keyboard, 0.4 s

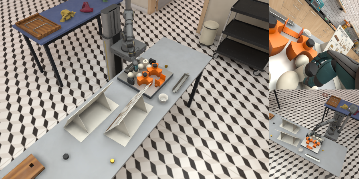R 13 1201 1300, -1 100 0, 30 1 -95, 44, tips 12 11 105, 20 67 105, 5 67 105. Base. Camera 1334, 0 75 66, 100 -1 0

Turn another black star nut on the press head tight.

> s1 q43
